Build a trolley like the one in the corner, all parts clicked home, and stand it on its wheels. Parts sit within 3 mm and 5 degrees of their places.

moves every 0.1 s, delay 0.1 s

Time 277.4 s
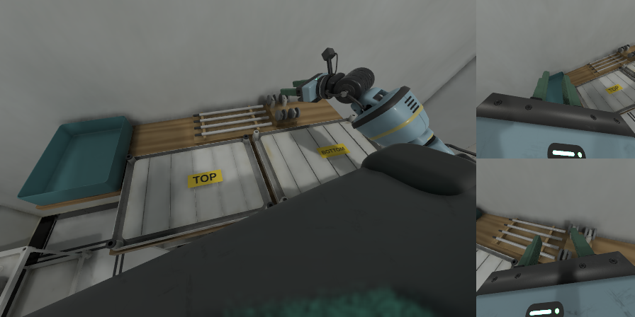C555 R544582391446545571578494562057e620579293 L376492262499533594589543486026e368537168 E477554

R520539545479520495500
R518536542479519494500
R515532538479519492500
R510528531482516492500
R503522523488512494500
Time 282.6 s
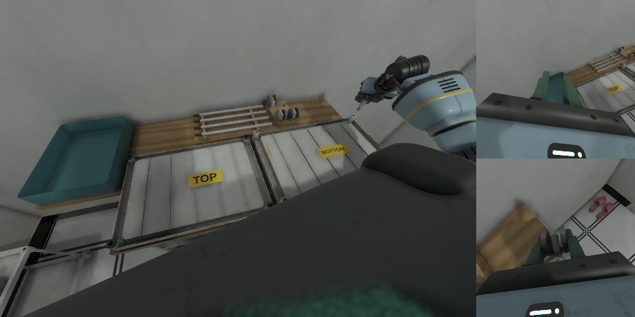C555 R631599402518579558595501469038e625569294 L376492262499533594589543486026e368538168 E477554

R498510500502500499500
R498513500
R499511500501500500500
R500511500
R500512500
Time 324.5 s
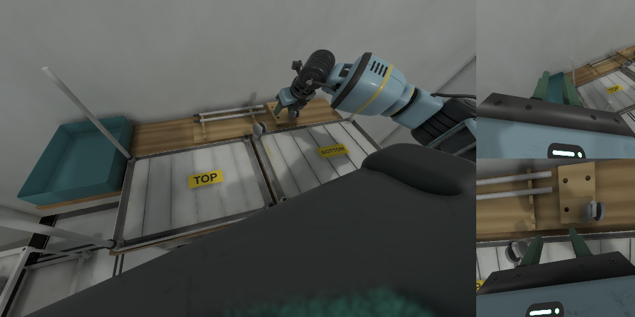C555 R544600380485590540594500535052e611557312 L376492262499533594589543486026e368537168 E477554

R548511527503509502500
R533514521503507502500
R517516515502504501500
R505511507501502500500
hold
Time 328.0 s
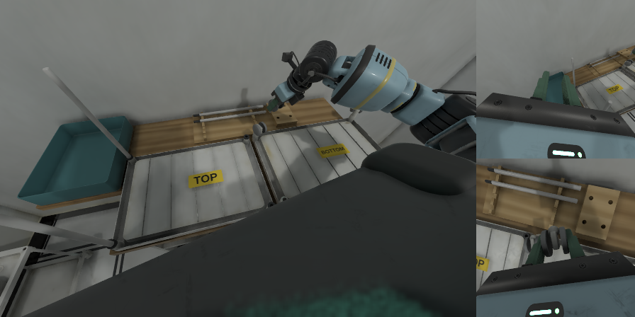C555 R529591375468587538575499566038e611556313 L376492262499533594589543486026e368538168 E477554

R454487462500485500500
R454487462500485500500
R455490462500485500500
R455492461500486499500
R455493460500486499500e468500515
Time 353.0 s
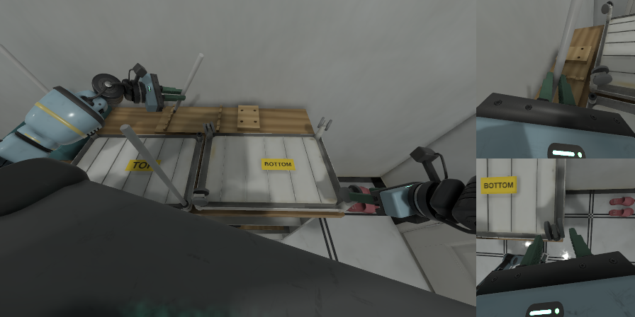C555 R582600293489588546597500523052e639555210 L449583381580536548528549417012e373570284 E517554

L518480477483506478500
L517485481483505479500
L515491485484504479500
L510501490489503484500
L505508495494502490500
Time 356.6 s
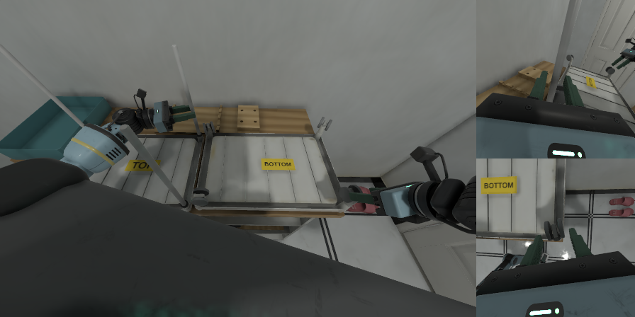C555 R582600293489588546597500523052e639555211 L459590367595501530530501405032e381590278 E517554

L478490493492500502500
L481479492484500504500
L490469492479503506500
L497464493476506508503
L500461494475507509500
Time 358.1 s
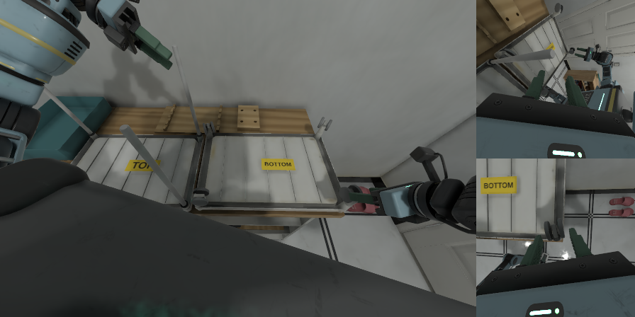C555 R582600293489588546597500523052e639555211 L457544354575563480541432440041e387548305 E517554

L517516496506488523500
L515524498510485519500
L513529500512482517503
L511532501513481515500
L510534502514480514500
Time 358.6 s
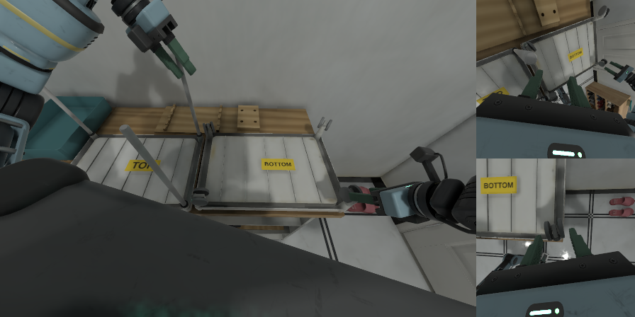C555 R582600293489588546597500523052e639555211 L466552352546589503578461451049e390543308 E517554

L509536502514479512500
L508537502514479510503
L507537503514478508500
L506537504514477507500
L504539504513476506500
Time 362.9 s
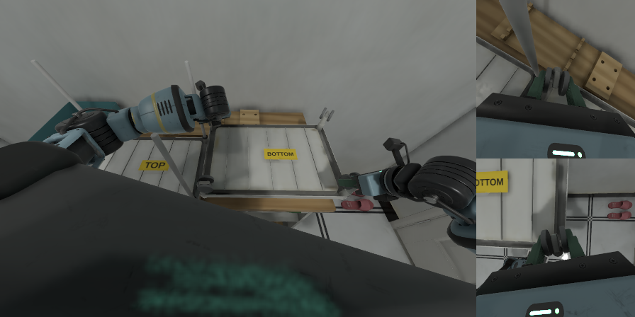C555 R583610309489587547597499523038e636572223 L472607377480577561594498533038e410572317 E517554

R499495497499499501500e488495492 L499497498498500501500e507492484
R499504497498499501500e491502495 L499507497e506501489
Re496505499 Le502505496
hold
hold
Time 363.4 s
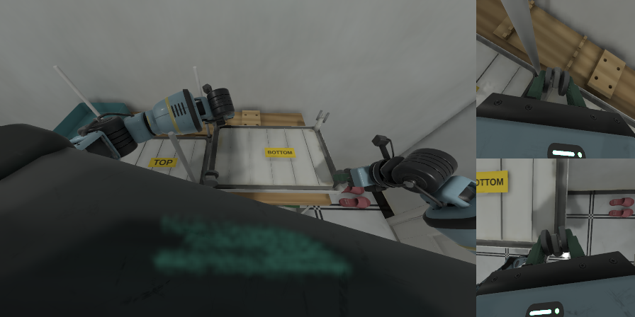C555 R585616316489589545597501523038e633578227 L474615383480579558594500534038e415576319 E517554

hold
hold
hold
R501489499 L503489501e501490504
R503477498500500500500 L505477502e503481508
R505463497 L508463503500501500500e505476510
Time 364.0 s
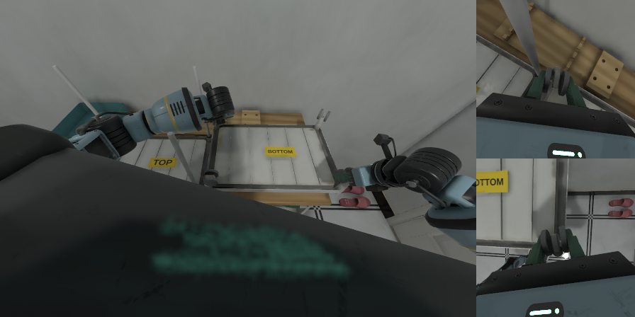C555 R586614316489588545597500523038e634577227 L474612384480578559594499533038e415574319 E517554

R507456496500500500500 L511456503500501500500e507470512
R508449496501501500500 L513449504500502500500e509467512
R507447496501501500500 L512447504e511469510
R506447497500501500500 L511447504500502500500e510465509
R504448497501501500500 L510447505e510464507
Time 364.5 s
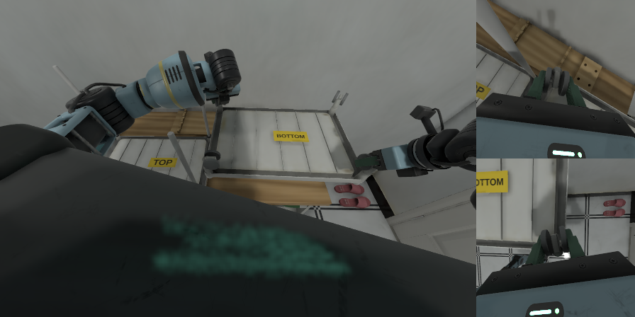C555 R589590314490589545598500520038e637568231 L480589386482578559595499530038e419559326 E517554

R501447496501501500500 L508446506501502500500
R498448495501501500500 L505447505501502500500
R494450495501501500500e499474518 L501450505500503500500
R491451495501502500500e500464515 L498451506500503500500
R488450495501502500500e500456512 L497450506501503500500e503469499
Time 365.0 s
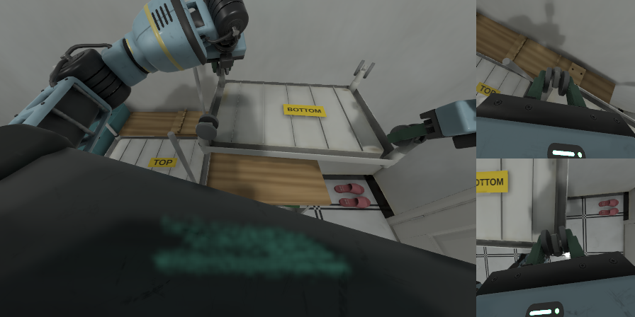C555 R589563312492589546599501515038e637557239 L484561388485578560597499526038e424543328 E517554

R486452495501502500500e498453509 L495452506501503500500e500465497
R481454494501502500500e495452509 L490454507501503500500e498470496
R474459493501503500500e491452509 L485459507501504500500e495478495
R463472493501503500500e487460514 L476473508501504500500
R457486493501503500500e485468517 L470487508501504500500
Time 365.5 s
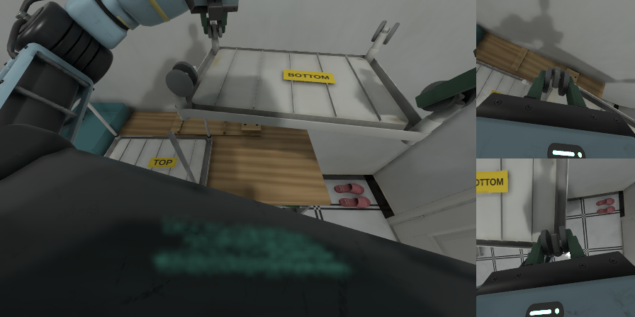C555 R580539309495589546600501509038e634532245 L479536392488578561598499519038e424527327 E517554

R461496494500503500500e486475516 L472497508500504500500
R473498496e489483512 L480498505
R488498497501500500500 L491497501
hold
R501498498
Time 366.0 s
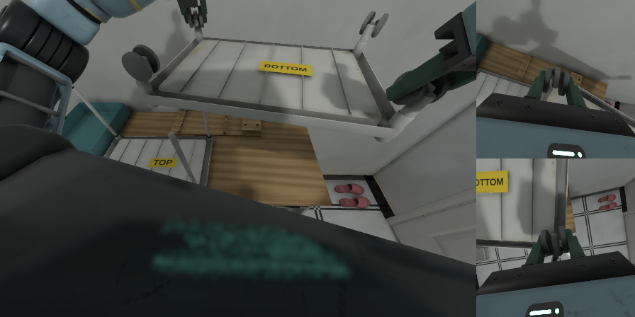C555 R563535306498589546600501503038e628520252 L468533395492578562599499514038e415528324 E517554

L500500500500500500500
R499499500
R499499500
hold
hold
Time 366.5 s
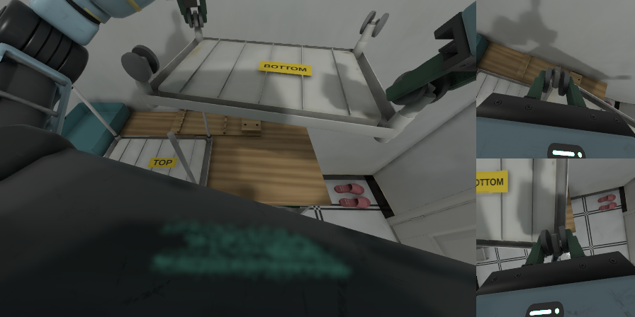C555 R563535305498588547600500503038e628520252 L468533395492578562599499514038e415528324 E517554

hold
L499499500 B499503501
B498507503
B497512504
B497516506
B496519507
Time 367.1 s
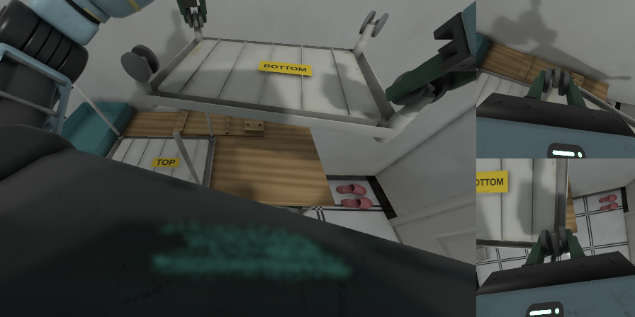C555 R563535306498588547600501503038e629520252 L468533395492578562599499514038e416528324 E517554

B495522508
B494525509
B494528511
B493531512
B493533512
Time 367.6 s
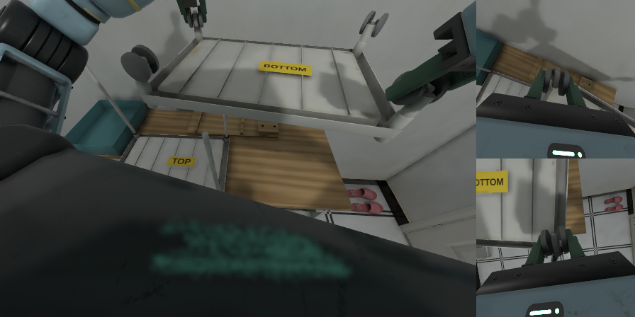C555 R563535306498588547600501503038e629520252 L468533395492578562599499514038e417528325 E517554

B492535513
B492536514
B492537514
B491538514
B491538515
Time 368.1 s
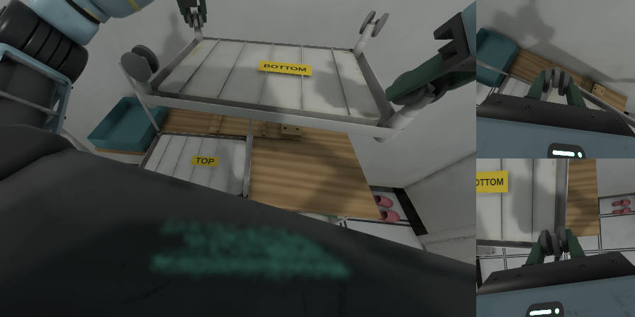C555 R563535306498588547600500503038e630520251 L468533395492578562599499514038e417528325 E517554

B491538515
B492538514
B492537514
B492536514
B492534513
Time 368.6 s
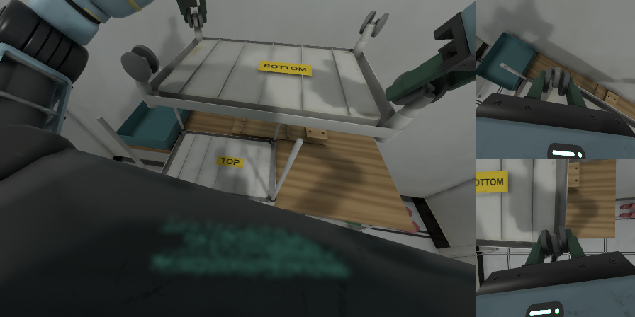C555 R563535305498588547600500503038e630520251 L468533395492578562599499514038e417527325 E517554

B493532512
B493529511
B494527510
B495524509
B495521508
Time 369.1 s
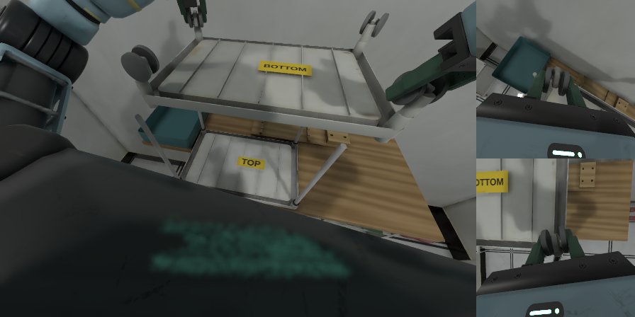C555 R563535306498588547600500503038e629520252 L468533395492578562599499514038e417528325 E517554

B496517507
B497514505
B498510504
B499506502
hold
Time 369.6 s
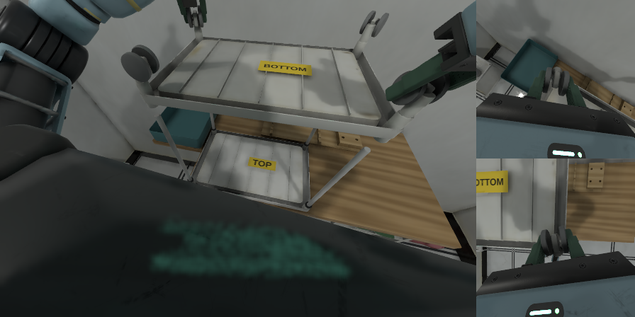C555 R563535305498588547600500503038e629520252 L468533395492578562599499514038e416528324 E517554

hold
hold
hold
hold
hold
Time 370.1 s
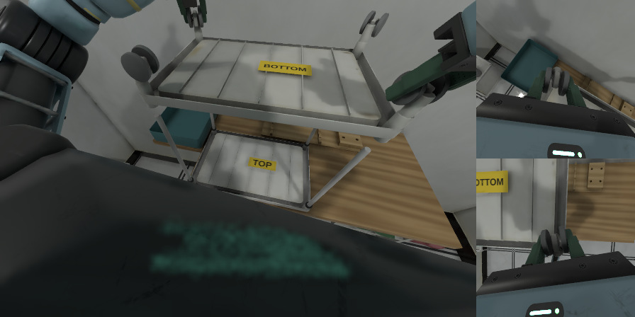C555 R563535306498588547600500503038e628520252 L468533395492578562599499514038e415528324 E517554

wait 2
L500499499 E499498
E487482
E467456
E450434
E446429
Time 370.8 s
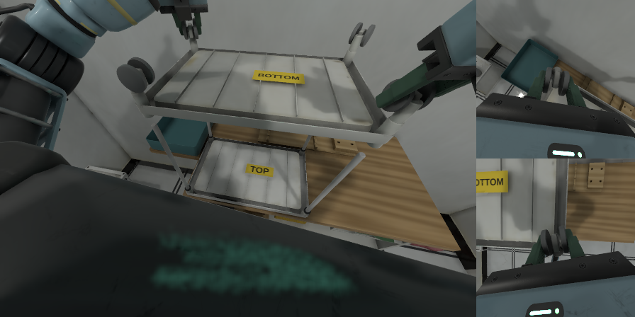C551 R560537307496588546600500508038e627521257 L460534392489578562598499519038e410529319 E514550

E460448
hold
hold
hold
hold
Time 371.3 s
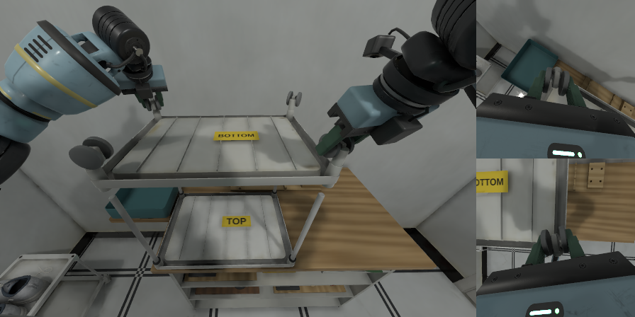C536 R543542315487588545596500527038e619527279 L429540378477578559593499537038e395534297 E503536

hold
hold
R499506498 L500505500
R498512498 L499511500
R498512498 L499512500
R499508499500499500500 L500508499500500500500
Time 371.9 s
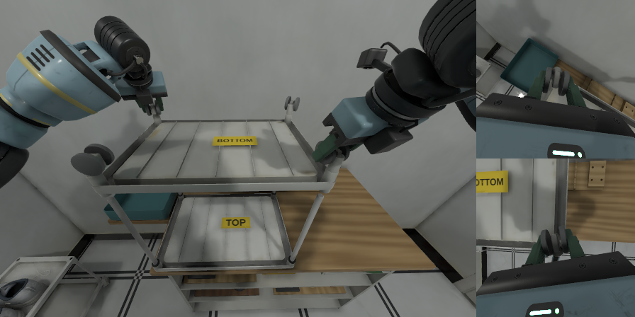C536 R543546315487588545596501527038e619528279 L429543378477578559593499537038e394536297 E503536

R500507499 L500508499
R500508499 L501508499
R500509499 L500509500
R500511499 L500511500
R500512499 L500513499
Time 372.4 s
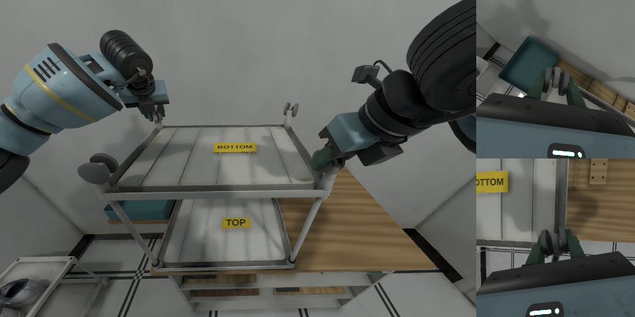C536 R543551314487588545596501527038e620531279 L429548378477578559593499537038e392539296 E503536

R500513499 L500513499
R500511500 L500511500
R500509499 L500509500
R500509499 L500508500
R500511499 L500511500
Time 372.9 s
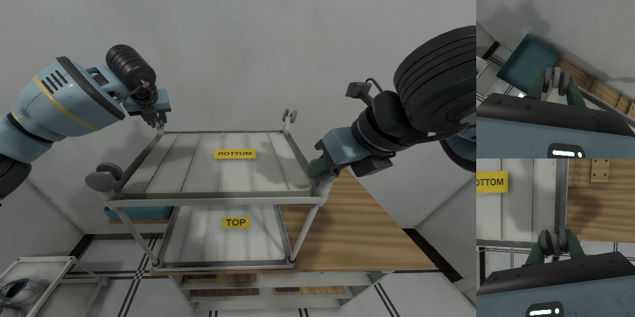C536 R543556315487588545596501527038e621534279 L429553378477578559593499537038e391542296 E503536

R500511500 L500512500
hold
hold
R500505500 L500505500
R500502499500500500514 L500502500500500500514
R499501499 L500501500
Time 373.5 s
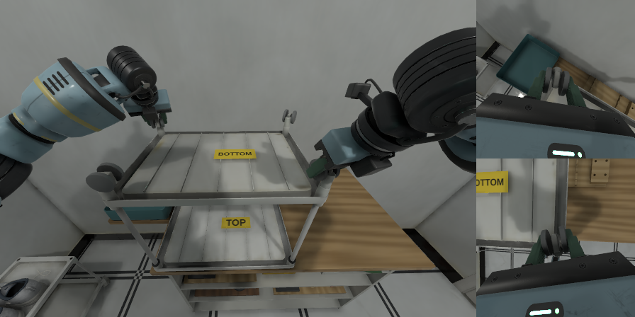C536 R543556315487588545596501527038e621534279 L429553378477578559593499537038e391542296 E503536

R499498500
hold
R501497499 L500496498
R501490498 L501489496
R502480496 L503479493
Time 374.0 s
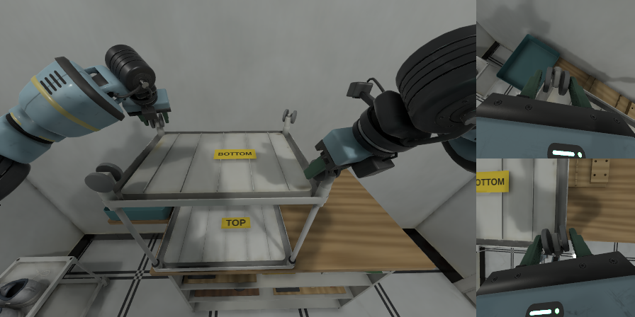C536 R543555314486588545596501527052e621534279 L429553378477578559593499537052e391542296 E503536

R502473493 L504471490
R502470492500499501500 L503469489500502500500
R504471497500493504500e506492490 L494475493502512500500
R507478505499486508497 L483485499505522501500
R511490514497480511500 L473497503505527501500
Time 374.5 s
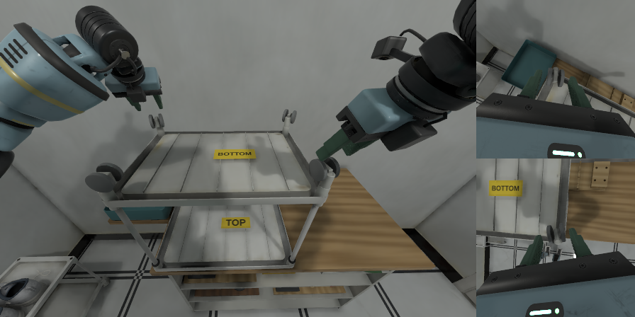C536 R544541312479588544594505534052e621528277 L428538374484576563597499526052e390536295 E503536

R515503521496478513500 L469508505503529500497
R518514524497477515500 L468516505503530498500
R517521523499477516496 L470521504504529497500
R516528521500478516500 L473528503504529495500
R515533518501478516500 L475534502505528492500
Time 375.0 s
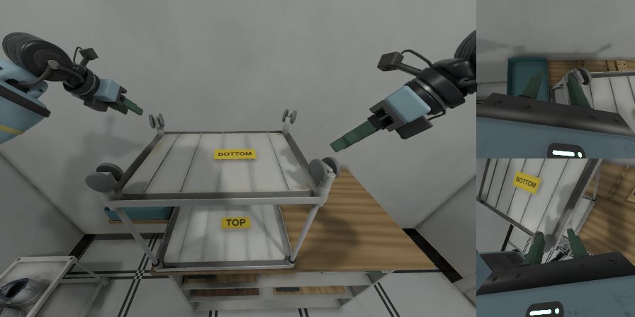C536 R553545323443578523567529568045e631544269 L412545375522571567596497472049e372545280 E503536

R513540514503478516500 L480540501508527489500
R511544511504478516496 L486545500510525486497
R509548507505478516500 L494548499512522484500
R506550503507478515500 L501549499515519483500
R504554499508478514500 L508551498518517482500
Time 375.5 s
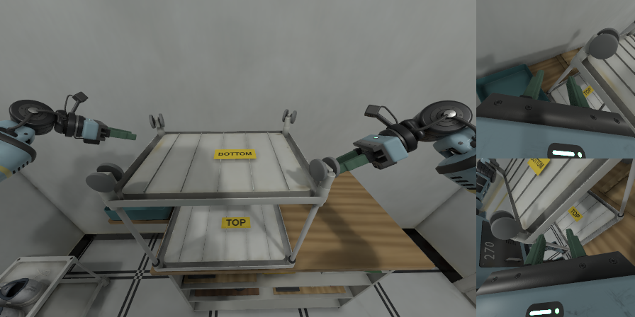C536 R559568330417556498524538589041e634562265 L404568376565548558571486431046e366560270 E503536

R503555495509478514496e490530503 L515550498519514482500
R501556491510479513500e488529505 L524547499520512482500
R498556488510479512500e485530506 L530541500521511483497
R495556485511479511500 L531527503516509488500
R493554483511479510500 L527512506510506494500
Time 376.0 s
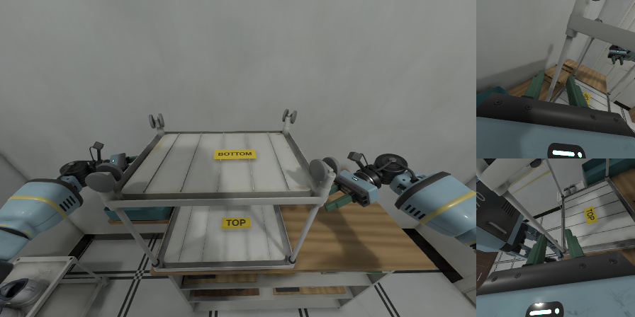C536 R559598325412537472479522595037e627579266 L415593375587504549549496413043e375586271 E503536

R490550479511479509500 L516502505505503498500
R486548476510480509500
R483533479508485507500
R483518484504490504500 L500500499
R490507491
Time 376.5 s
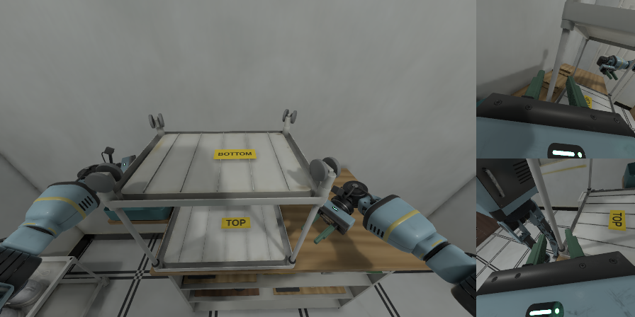C536 R553621315419531449447500585037e617592269 L420594377589498546546500411043e382590275 E503536

hold
hold
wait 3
R500500500
R500501500
L499500500
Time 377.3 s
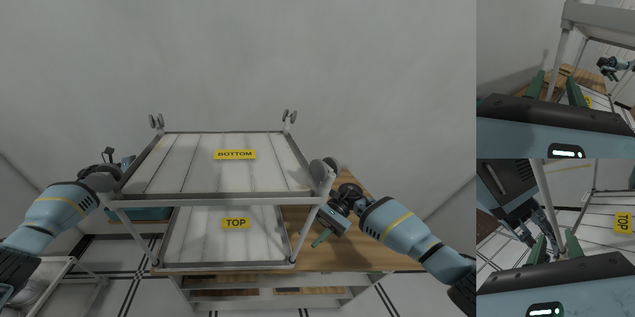C536 R551622313420530448445500584037e616594269 L420594377589498546546500411043e382590275 E503536

R499501501
hold
R500500500
hold
R495502496501500500494 L506500503500500500489
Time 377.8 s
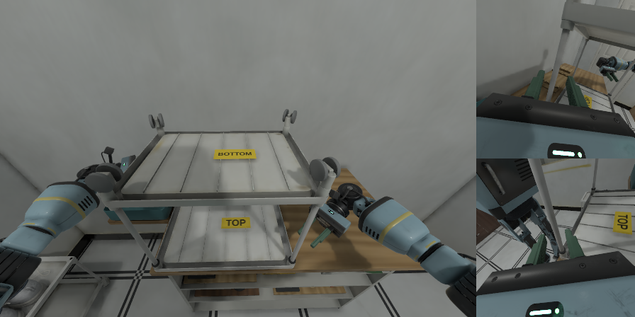C536 R551622313420530448445500584037e616594269 L420594377589498546546500411043e382590275 E503536

R485505491 L517500509
R479508487 L525501512500500500487
R478509486500499500500 L525501513
R483506489 L518499510
R491503495 L509499505
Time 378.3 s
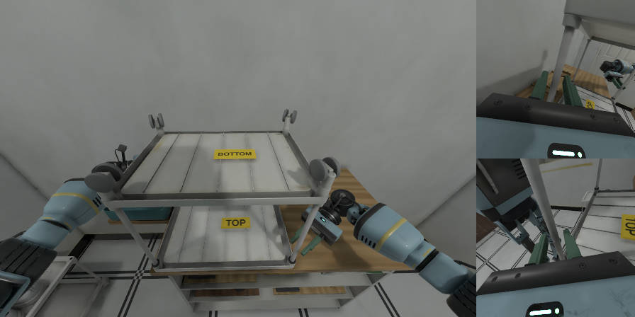C536 R542625308421531447444499583031e615597267 L430594382589498545545500411030e386591279 E503536

R498501499500500500469 L503501501500500500470
hold
R500500500
L499500500
hold
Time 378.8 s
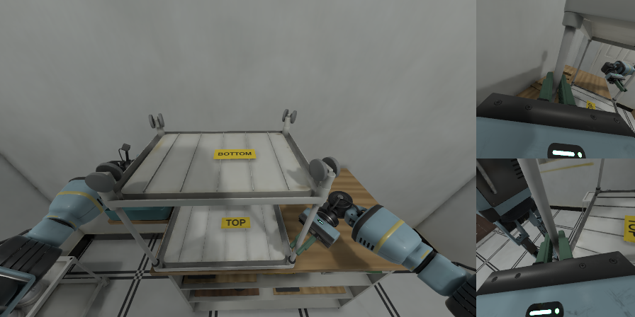C536 R541626307421531447444499583012e615597266 L431594383589498545545500411012e388591281 E503536

hold
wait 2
R502490498499501500500 L502493500499500500500
R505477496498501500500 L505485499497500500500
R508459494494501500500 L507476499494500500500
R509446492490500500500e515480499 L508475500490500500500
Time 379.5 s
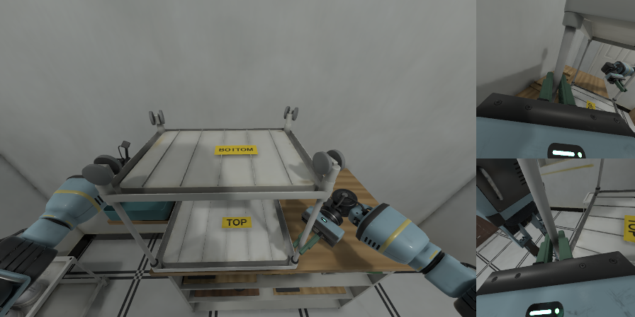C536 R542619305421530446444502583012e617596265 L433590382589499546545497411012e387590279 E503536

R509441490485500500500e515479499 L508485501485500499500
R508441490482500500500e512482499 L508496501482500499500
R507444492479500500500e509486500 L508507500480501499500
R506448495478500500500e507488501 L507512498479500499500
R506452498478500500500e505489502 L506518495478500499500
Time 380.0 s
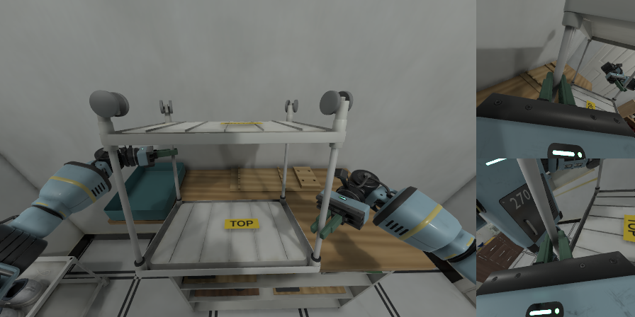C536 R547589301421511439445530578012e624586265 L437587383589513543545468417012e384583282 E503536

R505454501478500500500e503490503 L505519493478500499500
R504455505478500500500e502490504 L504519490479500499500
R503454508478500500500e501490505 L504518487478500499500
R502450511479500500500e501489507 L503511485479500499500
R502447513479500500500e501488507 L503506482479500499500
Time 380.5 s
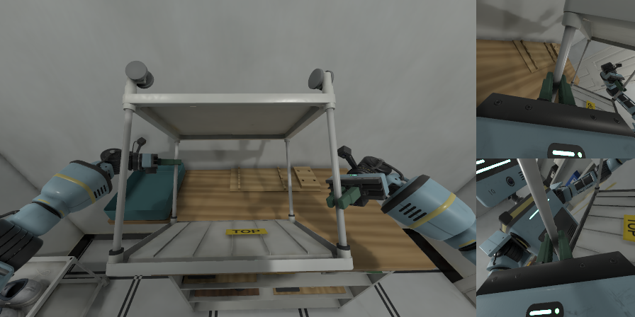C536 R549563303421485440445561557012e626581267 L440598378590528534544435438012e383580282 E503536

R502449516478500500500e499488508 L503506479478500499500
R501452519478500500500e498488508 L503504478478500500500
R501458521478500500500 L503506476479500500500
R500464524478500500500 L503510474478500499500
R499468526479500500500 L502509473479500499500
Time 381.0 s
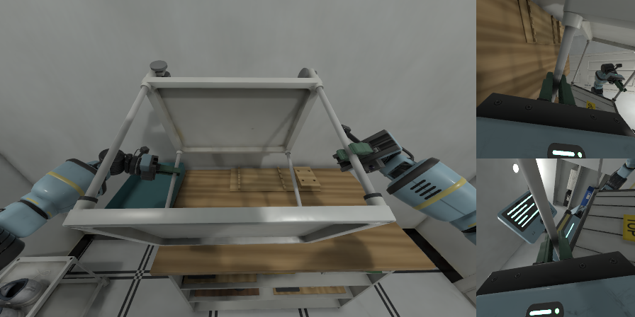C536 R550538313421462451446580526012e625574271 L441602366590539520543414472012e378576280 E503536

R499472527479500500500 L501508471479500499500e491494493
R499479529479500500500 L501510469479500499500e490495492
R498485530479500500500 L501510468479500499500
R498491532479500500500 L501511468479501499500
R498495533479500499500 L501510468479501499500
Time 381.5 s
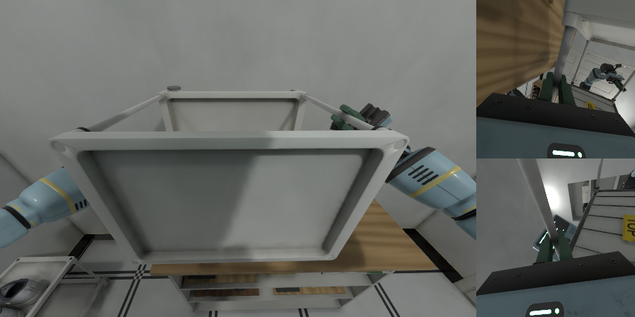C536 R550526329421446471447584489012e623571275 L442608350591542503541410511012e373574275 E503536

R498502534479500499500 L501511466478500499500
R497507534479500500500 L501511466479500499500
R497508534479500500500e493498507 L501505467479500499500
R497505534479500499500e494495508 L501497468479500499500
R497500535479500499500e493493509 L501486469479500499500
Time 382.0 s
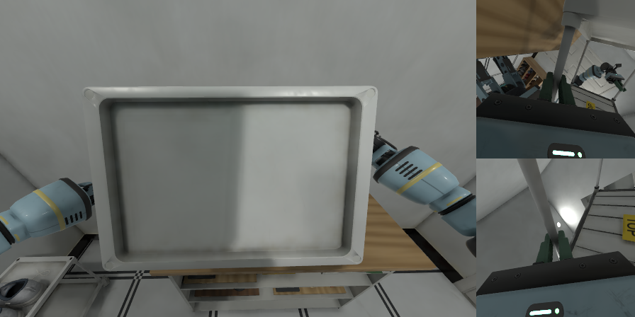C536 R550529349420440495448572454012e619571279 L443613332592537486539422548012e369575269 E503536

R496498535479500499500e493492509 L501479469479500499500
R496499533479500499500e493491509 L501474472479500498500
R496506533479500499500e493492508 L501476472479500498500
R496514532479500499500 L501478474479500498500
R496520531479500499500 L501480476479500498500
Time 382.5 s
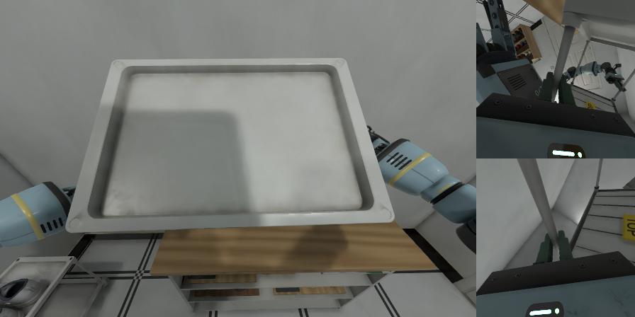C536 R548531368419445519450547427012e616566284 L443603316593526473537448577012e364570263 E503536

R496527530479500499500 L501482479479500498500
R496534529479500498500 L501486481479500498500
R495541527480500498500 L500491485480500498500
R495548525481500498500 L500496488481500498500
R496553521484500499500 L500507493484500498500
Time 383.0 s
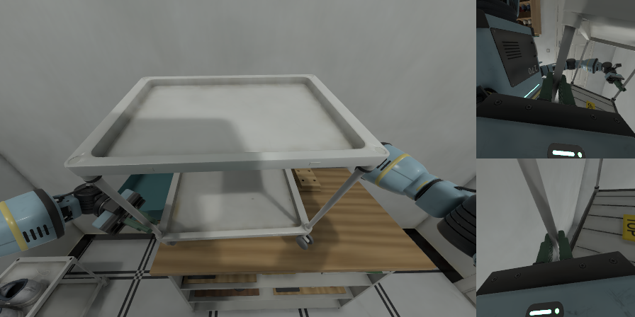C536 R546550385417459539452515413012e610566288 L444596306594510466535483592012e361567258 E503536

R496553516488500499500 L500516497488500498500
R497542512493500498500 L499519500492501499500
R497528508496500499500 L499516502
R498516503 L500513501500500499500
R499512500 L500510500
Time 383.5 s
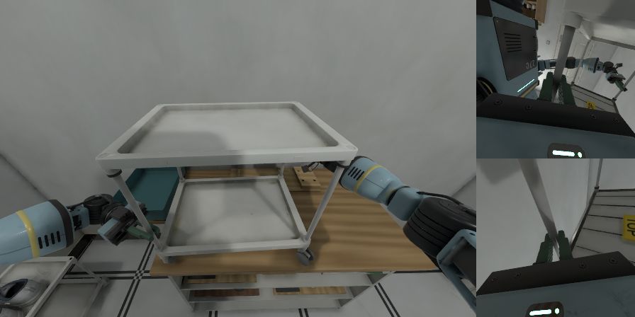C536 R545572392417467545453499412012e600573292 L443605306594502465535500594012e363572260 E503536

R500507499 L501507500
R500506499 L501506500
R499506499 L501505499
R499504499 L500503499
L500501500
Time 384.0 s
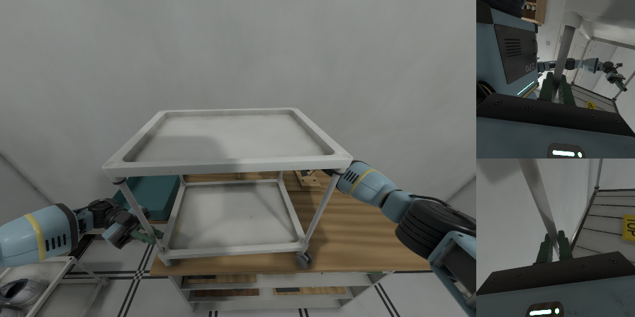C536 R545577392417467545453499412012e597575293 L443609306594502465535500594012e365574261 E503536

R499501500
L501499500500500499500
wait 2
R499502500 L500501500
R499504500 L500503500
hold
